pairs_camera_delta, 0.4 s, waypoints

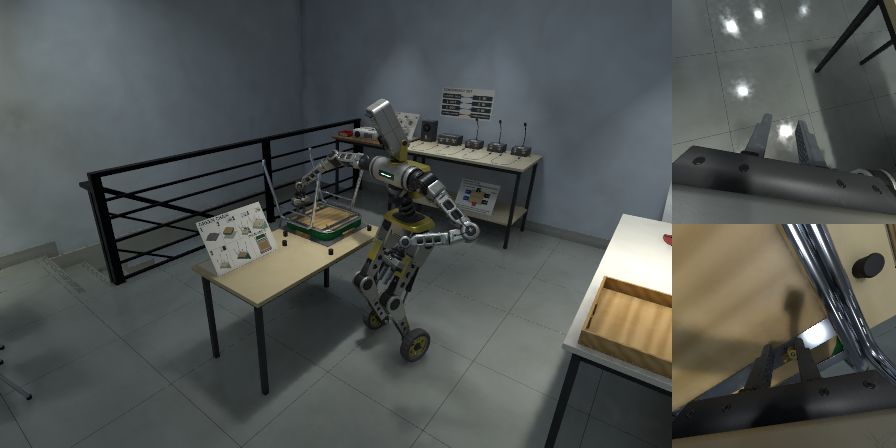R -228 -59 2661, 0 92 40, -88 20 -44, 30. L 221 262 1905, -48 87 13, -44 -36 82, 34. Base. Camera 1720, 0 -92 -40

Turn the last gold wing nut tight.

R: position x=-7 y=-3 z=+7 rotation rx=-0.1 ry=-1.7 rz=-0.4 grip=+1 | L: position x=+0 y=+0 z=+0 | base forward=+0 left=+0 turn_left=+0.0
